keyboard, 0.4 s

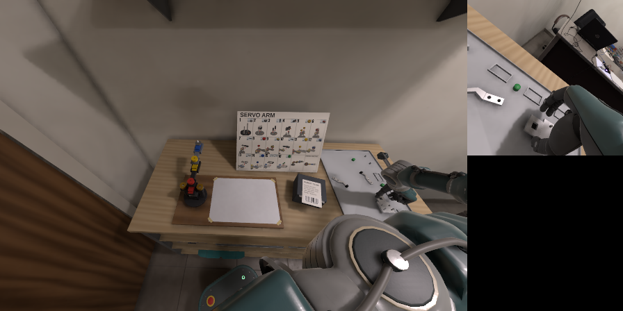R 661 638 300, 0 100 0, 100 0 -4, 43, tips 15 18 125, 23 76 125, 7 76 126, -10 40 66, -22 39 60. Base. Head -29 50. Camera 683, 0 77 64, 100 0 0

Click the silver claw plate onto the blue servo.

> d1 f21 w2 x1
